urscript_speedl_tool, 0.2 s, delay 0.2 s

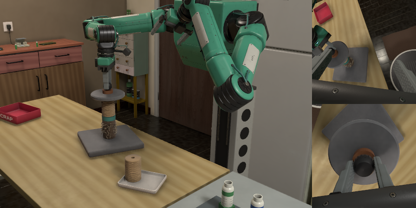R -199 400 1451, 0 100 -1, -12 -1 -99, 34. L 43 200 1445, -49 68 55, 87 38 31, 110. Base. Camera 659, 0 32 95, 100 0 0

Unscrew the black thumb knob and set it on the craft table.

speedl(in_tool([0.001, 0.002, -0.001, 0.01, -0.02, -2.08]), a=5) # right
rq_move(189) # right
speedl(in_tool([0.000, 0.000, 0.000, 0.00, 0.00, 0.00]), a=5) # left
rq_move(0) # left
set_base([0.000, 0.000, 0.00])
